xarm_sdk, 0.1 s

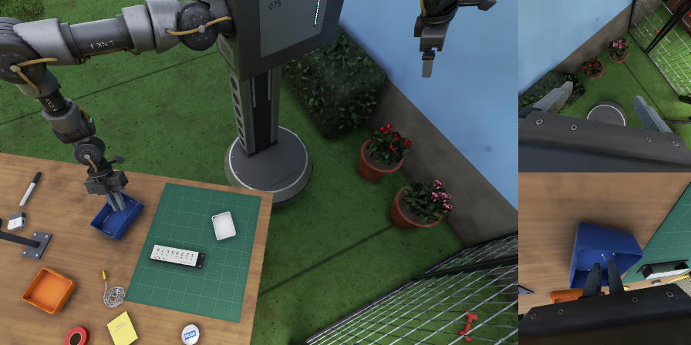R 189 -701 50, 52 -17 -84, 39 92 6, 13. L 403 267 384, 14 39 -91, 59 -77 -24, 110. Base. Camera 701 -423 883, -41 21 -89, 50 87 -3
right.set_servo_cartesian([189.4, -700.9, 50.2, 175.9, 33.1, 154.8])
right.set_gripper_position(99)
left.set_servo_cartesian([403.3, 266.8, 384.4, -165.0, -19.9, 32.3])
left.set_gripper_position(850)
base.move(0.0, 0.0, 0.0)

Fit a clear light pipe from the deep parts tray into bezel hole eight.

right.set_servo_cartesian([188.0, -702.7, 39.8, 179.6, 34.3, 160.9])
left.set_servo_cartesian([403.4, 266.9, 384.4, -165.0, -19.9, 32.3])
base.move(0.1, 0.0, 0.0)
